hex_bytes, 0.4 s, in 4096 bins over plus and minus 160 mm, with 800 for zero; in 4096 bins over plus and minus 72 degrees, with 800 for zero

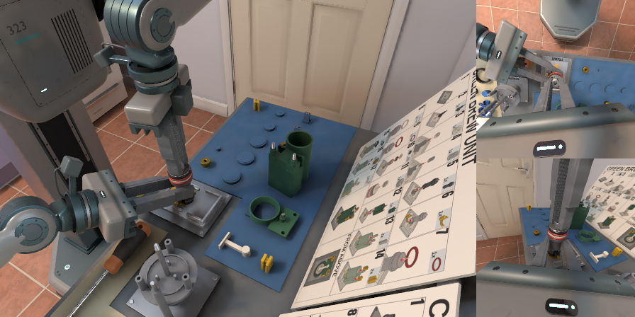R -130 483 424, 76 34 55, 58 0 -81, 29. L -128 421 425, 0 100 0, 25 0 97, 18. Camera 538, -3 70 72, 100 4 0

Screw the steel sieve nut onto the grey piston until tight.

800800800800800800D897FF800800801806D20EB5
